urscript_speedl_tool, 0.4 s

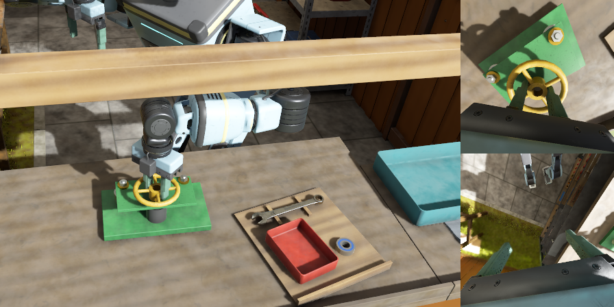R -335 725 1349, 0 100 0, 78 0 -63, 110. L -92 867 910, 0 100 -1, 85 0 -53, 36. Base. Camera 1848, 6 63 77, 100 -10 0

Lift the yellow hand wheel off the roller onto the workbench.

speedl(in_tool([0.000, 0.000, 0.000, 0.00, 0.00, 0.00]), a=5) # right
rq_move(0) # right
speedl(in_tool([0.003, -0.134, -0.079, 0.00, 0.00, 0.00]), a=5) # left
rq_move(254) # left
set_base([0.000, 0.000, 0.000])
